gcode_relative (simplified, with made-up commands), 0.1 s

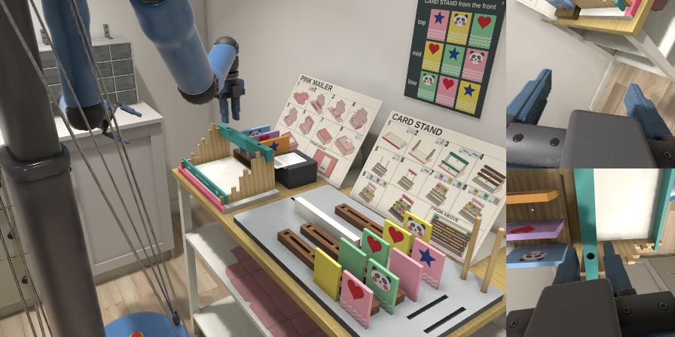R 518 132 188, 0 -4 -100, -100 6 -1, 32. L 299 412 130, 71 -49 -50, -63 -14 -77, 94. Base. Camera -318 -932 666, 59 67 -44, 75 -66 -1

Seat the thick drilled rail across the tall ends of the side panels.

T1 G91 G1 X-1.4 Y-3.1 Z1.6 A0.1 B0.0 C3.8 S32.2
